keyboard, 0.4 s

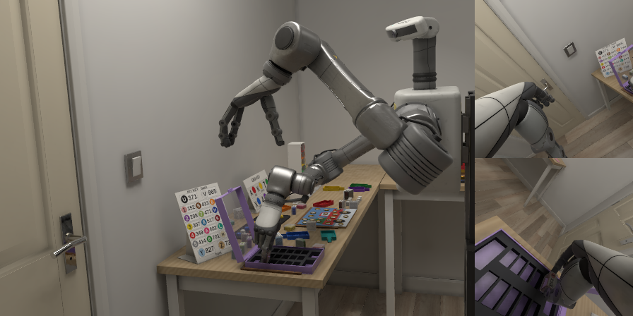R 59 558 1616, -15 96 21, -41 14 -90, 17, tips 15 27 134, 17 73 135, 7 48 68, -11 47 60. L 30 154 1209, 0 100 0, 93 0 -36, 104, tips 9 10 133, 25 -112 135, 7 -113 135, -11 -113 131. Base. Camera 609, -1 16 99, 100 6 0

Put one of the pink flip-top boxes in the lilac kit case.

R> a2 f7 w3 k6 l4 x15
